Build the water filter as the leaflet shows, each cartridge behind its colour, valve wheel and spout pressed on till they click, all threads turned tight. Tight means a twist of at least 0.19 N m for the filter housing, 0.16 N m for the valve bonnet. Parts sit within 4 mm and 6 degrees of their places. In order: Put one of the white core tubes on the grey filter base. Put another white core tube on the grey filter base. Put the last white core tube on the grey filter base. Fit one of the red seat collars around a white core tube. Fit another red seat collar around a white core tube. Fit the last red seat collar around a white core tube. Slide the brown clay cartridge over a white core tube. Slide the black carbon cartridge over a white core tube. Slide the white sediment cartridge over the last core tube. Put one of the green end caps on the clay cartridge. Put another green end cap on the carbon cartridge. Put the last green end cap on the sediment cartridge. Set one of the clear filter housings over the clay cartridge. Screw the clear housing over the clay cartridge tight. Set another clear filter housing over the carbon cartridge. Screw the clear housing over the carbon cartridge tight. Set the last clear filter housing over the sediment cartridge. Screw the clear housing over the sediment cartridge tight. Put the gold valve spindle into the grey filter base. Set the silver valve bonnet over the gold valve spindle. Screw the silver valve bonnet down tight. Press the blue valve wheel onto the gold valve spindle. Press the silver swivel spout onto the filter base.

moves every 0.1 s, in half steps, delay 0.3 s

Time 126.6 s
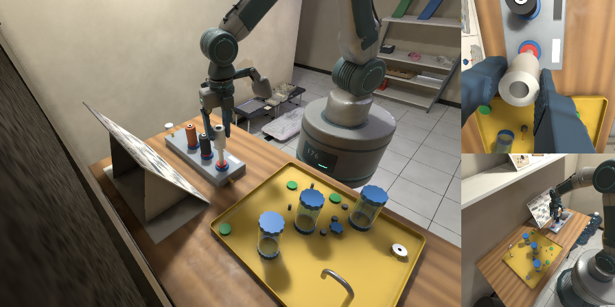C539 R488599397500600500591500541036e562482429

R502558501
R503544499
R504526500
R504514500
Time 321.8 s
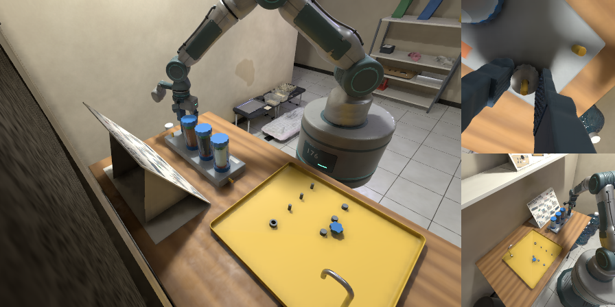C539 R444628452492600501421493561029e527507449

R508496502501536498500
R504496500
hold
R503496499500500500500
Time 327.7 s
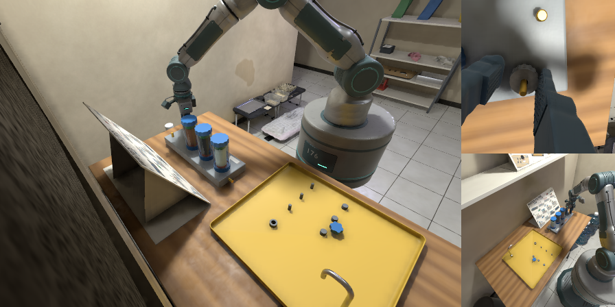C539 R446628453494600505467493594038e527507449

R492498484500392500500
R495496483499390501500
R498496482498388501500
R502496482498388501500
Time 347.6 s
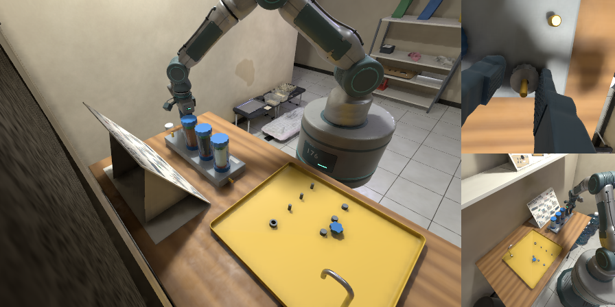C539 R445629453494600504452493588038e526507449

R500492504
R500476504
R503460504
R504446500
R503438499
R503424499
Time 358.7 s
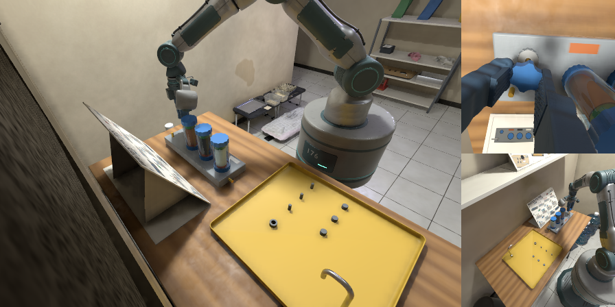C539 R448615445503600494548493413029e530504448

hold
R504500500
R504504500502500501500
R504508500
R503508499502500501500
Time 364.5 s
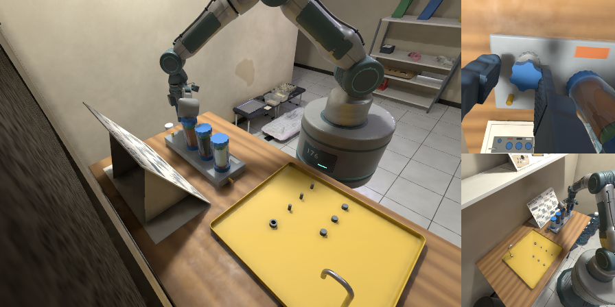C539 R448621446502600497549496413043e528506448

R507486495497500498500
R506480494
R505472496
R504454497
R507434495500502500500
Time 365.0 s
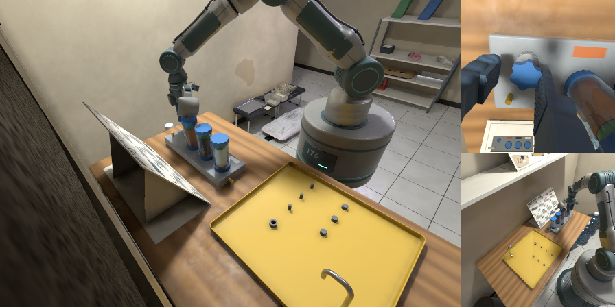C539 R448619445503600495549494413043e529505448

R514416483500504500500
R523406467500508500500
R535414446500514500500
R547430430501518498500
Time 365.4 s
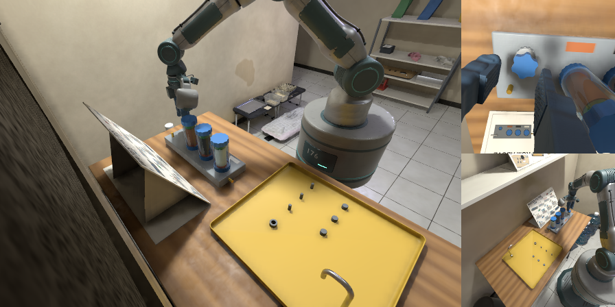C539 R449609444503600495548494413043e534500447

R553450415501520498500
R556464409501522498500
R559478407500522500500
R560484404500522500500
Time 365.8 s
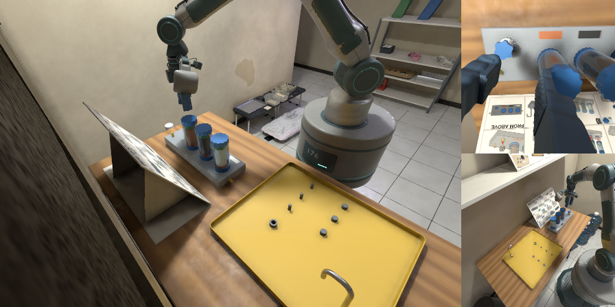C539 R456593432502600495539495408043e544491441

R560488403500524500500
R559490404499524498500
R560492404498522498500
R562490404498522498500
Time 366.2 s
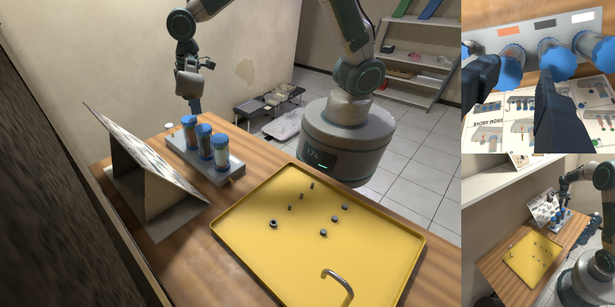C539 R468589412502600496523496403043e553485434

R561490404500524500500
R561490404500524500500
R559490404498522500500
R561492403498522498500
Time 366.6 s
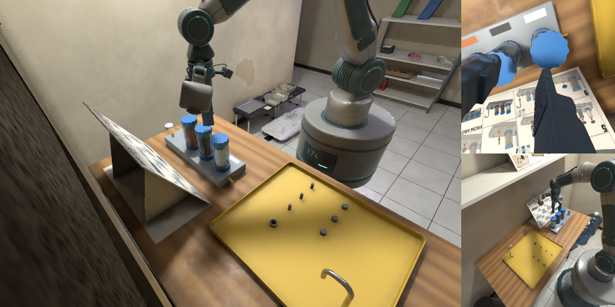C539 R480587392502600496506496400043e560483427

R561492405498524498500
R559492404500524498500
R559492405500522498500
R559492403498522498500
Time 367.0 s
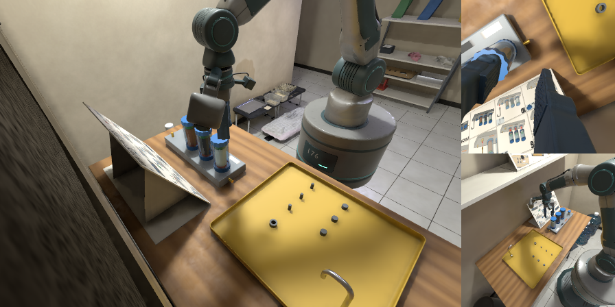C539 R492586372502600496489496401043e565482421

R560492404498524498500
R560492407498524499500
R560494405499522498500
R559496406500522500500
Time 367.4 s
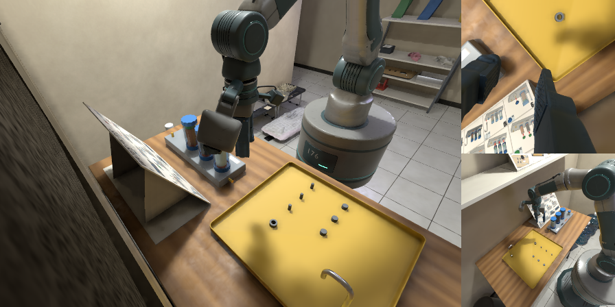C539 R504585352502600496472497404043e569483413

R558498404498522501500
R560498406497524499500
R559496406496524497500
R559498406499524498500
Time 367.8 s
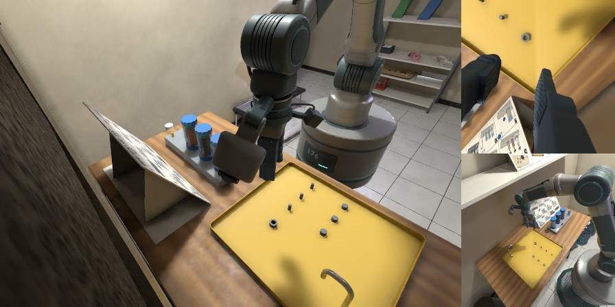C539 R517584331501600497456498410043e572487403

R558502406499522498500
R558506405497522500500
R556516409497522500500
R553526414497522500500
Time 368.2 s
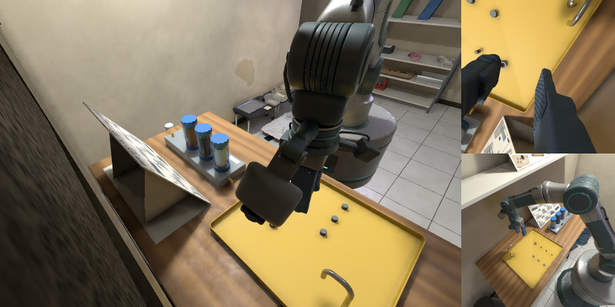C539 R529584311501600496441498419043e574493392

R543540429499518499500
R533548448499514499500
R518544473
R508532491497502500500
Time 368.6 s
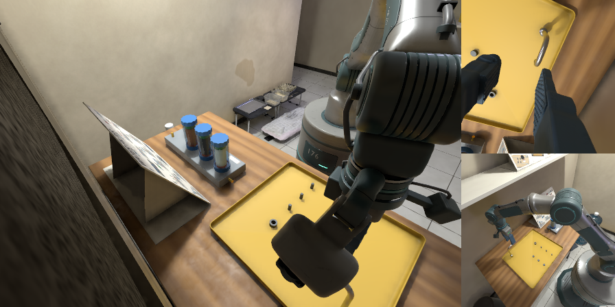C539 R540589292501600496429498430043e576502379

R501514501
R500504503
hold
hold
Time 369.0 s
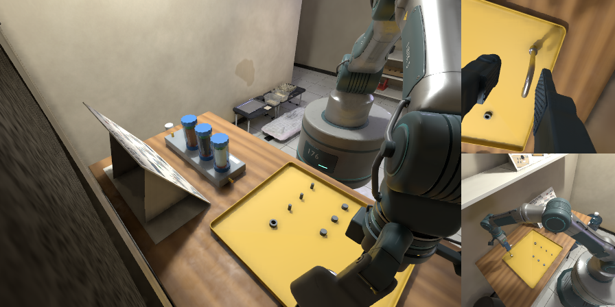C539 R544598286501600495426498433043e577506375

hold
hold
R497496506
hold
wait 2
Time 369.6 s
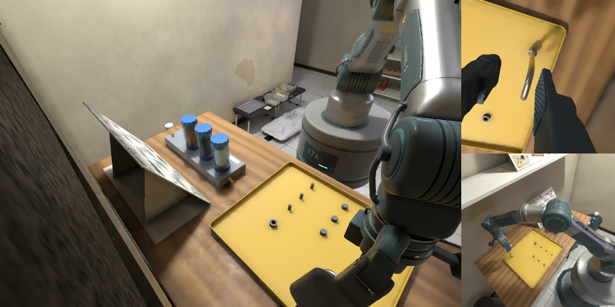C539 R544598286501600495426497433043e577506375

R503512503500500497483
R504528504500502494500
R504544504500502494500
R502550504
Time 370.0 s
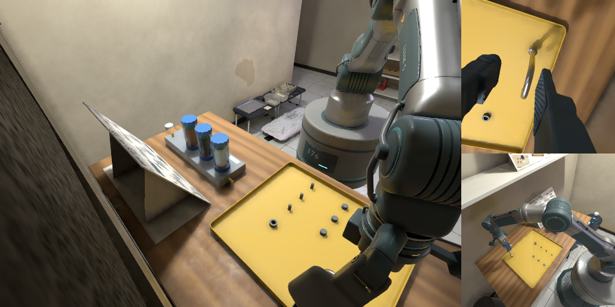C539 R544599287502600495426498433042e576506375

R502554504
R500552503
R502540504
R502526504
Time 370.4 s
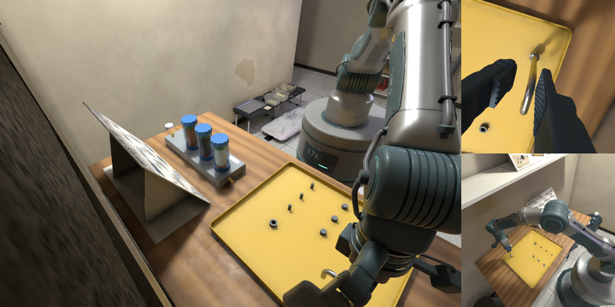C539 R544609287504600495425500434026e575510373

R502510504
hold
hold
R500496503500500500481
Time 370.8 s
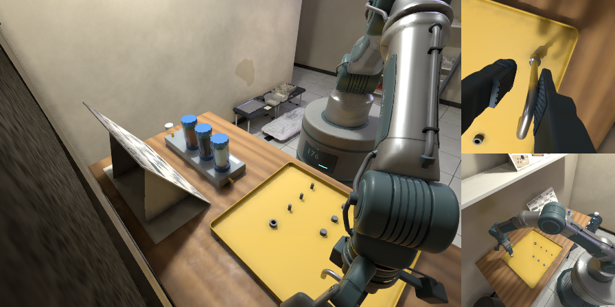C539 R544616287504600495425500434026e574512371

hold
hold
hold
R500494503
R500482503
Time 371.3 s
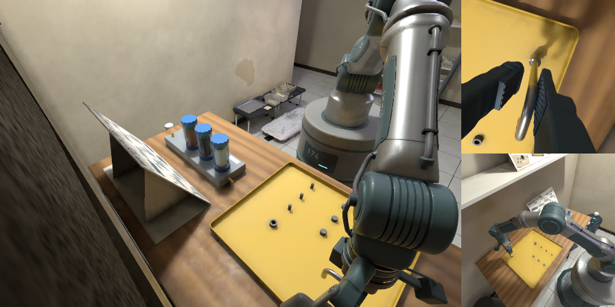C539 R544616287504600495425500434009e574512371

R500468503
R500458503
R500454506
R492444515
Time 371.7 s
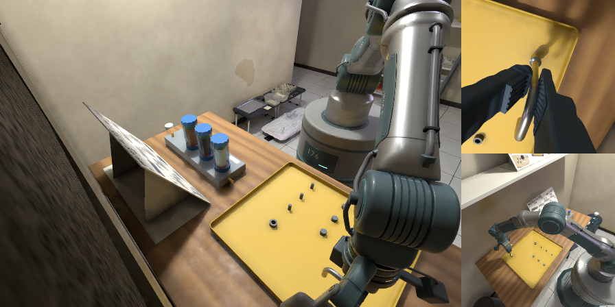C539 R544613287504600495425500434009e574511372

R482434529
R463434553
R450440574
R441450587
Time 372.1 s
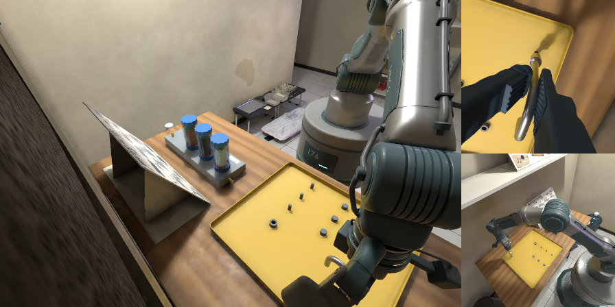C539 R542603289504600495425500434009e575506376

R437458591
R434464592503500500500
R434468592
R435472594503500503500
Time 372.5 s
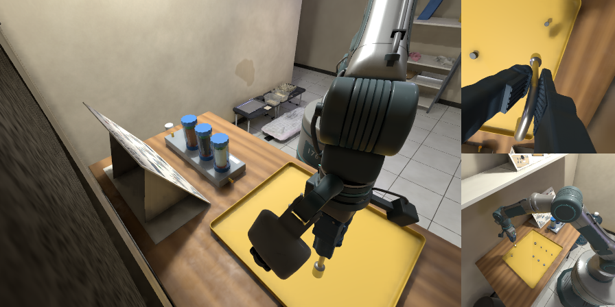C539 R531592306504600494425499434009e572496388

R436474596
R434472594
R433474593
R433474593503500500500
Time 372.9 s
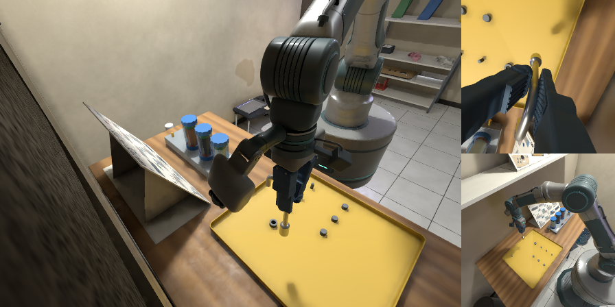C539 R517587325503600495425499434009e569490400

R435476594
R436476596
R434476594503500503500
R436476593
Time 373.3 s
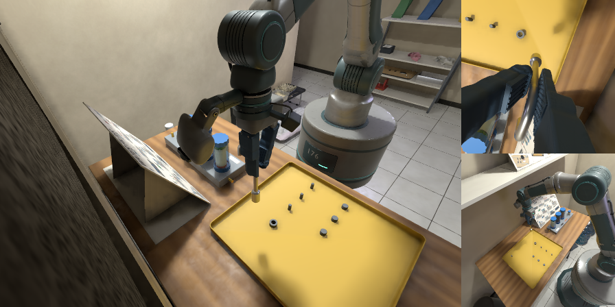C539 R503582344504600496425500434009e566486409

R436478593
R434480594
R434480594
R434482594503500503500
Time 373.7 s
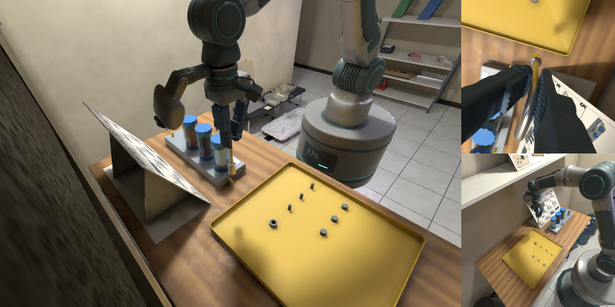C539 R489578363503600497425500434009e562485418

R436484593
R436486593
R435488593
R435490593
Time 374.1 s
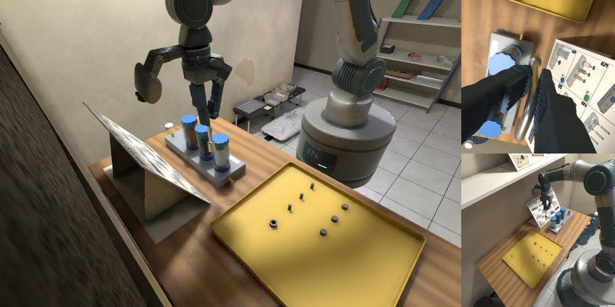C539 R475574382502600497425500433009e557485424

R436492593
R435494593503498503500
R435496593
R436498594
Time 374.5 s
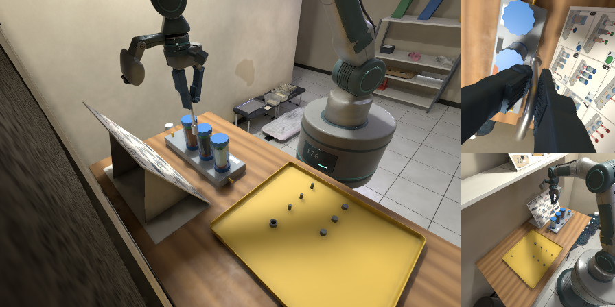C539 R461573402502600497425500433009e549489431

R436502593
R435510592
R437520589503500503500
R441538585
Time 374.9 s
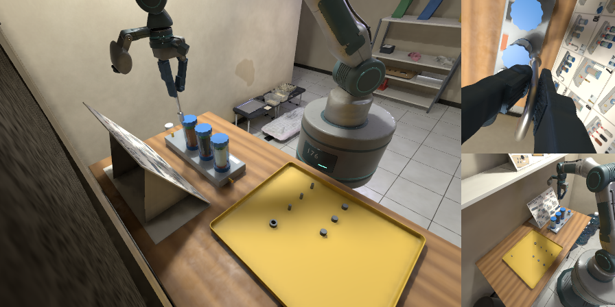C539 R447573421502600498426500433009e539495437

R449552576
R463568555
R477570533
R492556514
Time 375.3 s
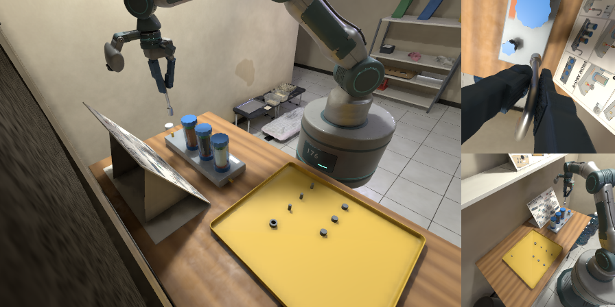C539 R434581439501600499426500433009e528506444

R500536506
R501516501
hold
hold
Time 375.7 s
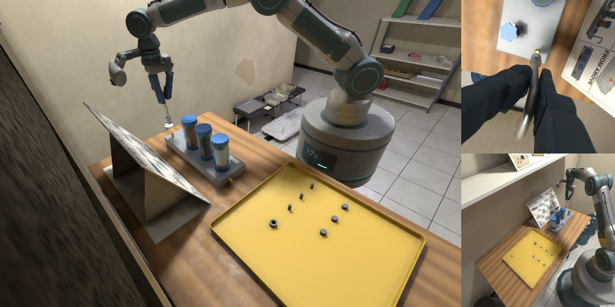C539 R430593444501600499426500433009e524511446

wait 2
R504496498
R506496497
R507496495
hold
